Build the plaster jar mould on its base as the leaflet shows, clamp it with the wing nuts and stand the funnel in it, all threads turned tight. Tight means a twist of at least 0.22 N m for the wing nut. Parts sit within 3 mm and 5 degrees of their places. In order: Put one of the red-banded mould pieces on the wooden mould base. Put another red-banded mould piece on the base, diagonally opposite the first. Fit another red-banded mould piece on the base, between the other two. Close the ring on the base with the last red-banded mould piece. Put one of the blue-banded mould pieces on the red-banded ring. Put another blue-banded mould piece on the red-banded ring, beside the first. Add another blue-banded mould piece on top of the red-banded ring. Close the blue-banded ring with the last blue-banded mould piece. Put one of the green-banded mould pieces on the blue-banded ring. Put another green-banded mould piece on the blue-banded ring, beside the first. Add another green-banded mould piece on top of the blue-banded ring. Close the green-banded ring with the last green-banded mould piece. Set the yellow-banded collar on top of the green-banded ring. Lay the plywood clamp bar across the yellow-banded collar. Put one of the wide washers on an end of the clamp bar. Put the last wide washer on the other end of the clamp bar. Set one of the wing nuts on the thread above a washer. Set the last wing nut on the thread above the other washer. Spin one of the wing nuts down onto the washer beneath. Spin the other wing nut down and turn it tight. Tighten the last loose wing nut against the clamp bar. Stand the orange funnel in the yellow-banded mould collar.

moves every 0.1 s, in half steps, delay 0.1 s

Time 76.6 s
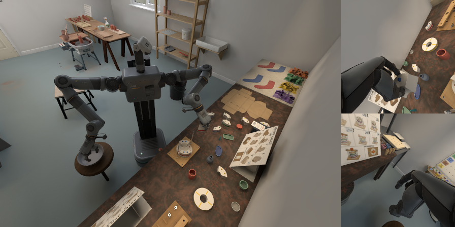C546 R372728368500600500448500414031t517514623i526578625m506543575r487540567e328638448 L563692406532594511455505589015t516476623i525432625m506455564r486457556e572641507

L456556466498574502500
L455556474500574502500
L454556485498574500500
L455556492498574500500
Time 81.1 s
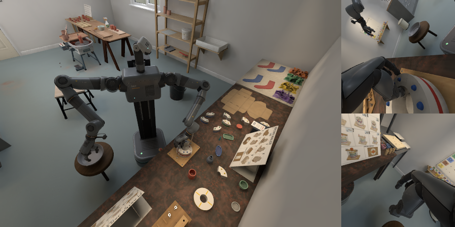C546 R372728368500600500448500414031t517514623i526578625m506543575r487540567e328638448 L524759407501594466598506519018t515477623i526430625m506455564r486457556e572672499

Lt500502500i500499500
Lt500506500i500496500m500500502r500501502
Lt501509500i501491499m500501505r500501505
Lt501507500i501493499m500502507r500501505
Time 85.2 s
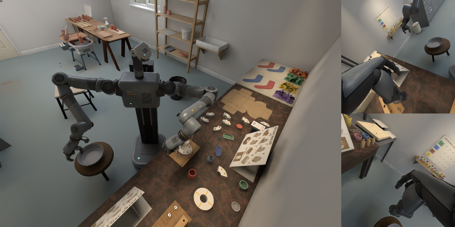C546 R343727367500600500429500430031t517514623i526578625m506543575r487540567e321638455 L500688355500600500594500533031t516486623i526422625m506456574r487460567e570647442

R498502501 B550496425
B550496424
B548497428
B546497434
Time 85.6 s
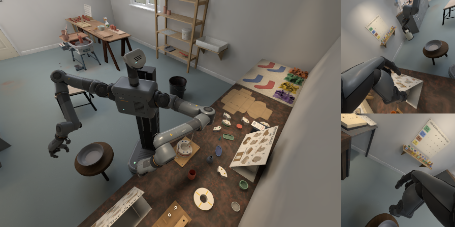C546 R316728372500600500414500449031t517514623i526578625m506543575r487540567e315638463 L466688323500600500599500511031t516486623i526422625m506456574r487460567e554647393

B542497438
B536498445
B530498456
R501498501 B523499466
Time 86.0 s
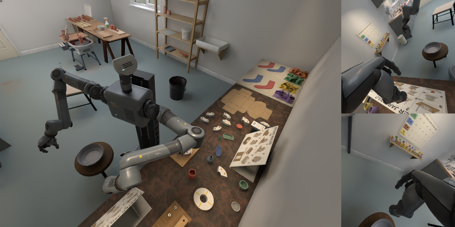C546 R298728379500600500407501463031t517514623i526578625m506543575r487540567e312638470 L438688306500600500600500494031t516486623i526422625m506456574r487460567e533647355

L504498504 B516499477
B508499489
R504496501 L506498503
hold
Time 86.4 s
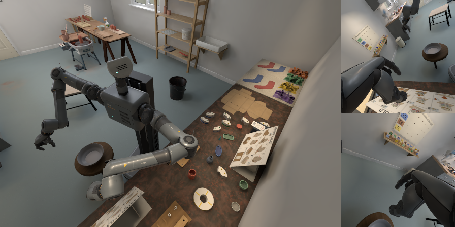C546 R289728382501600500404501471031t517514623i526578625m506543575r487540567e310638472 L424688300500600500599500486031t516486623i526422625m506456574r487460567e523647341

hold
L500500500
hold
hold
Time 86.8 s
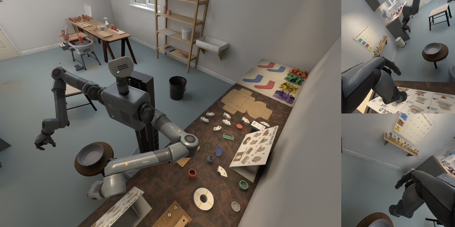C546 R290728383500600500404500470031t517514623i526578625m506543575r487540567e310638472 L425688300500600500599500487031t516486623i526422625m506456574r487460567e523647342

hold
hold
R500500500
R500500500 B500500500
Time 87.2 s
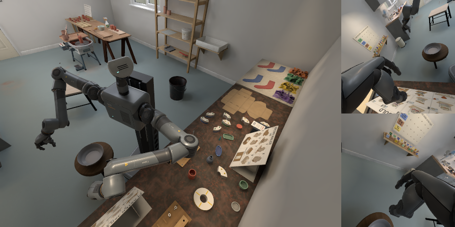C546 R290727383500600500404500471031t517514623i526578625m506543575r487540567e310638472 L425688300500600500599500486031t516486623i526422625m506456574r487460567e523647341

L501494496500498500500t500501500i500499500
L508486491500496500500
L523488475500488500500
L537498453500480500500
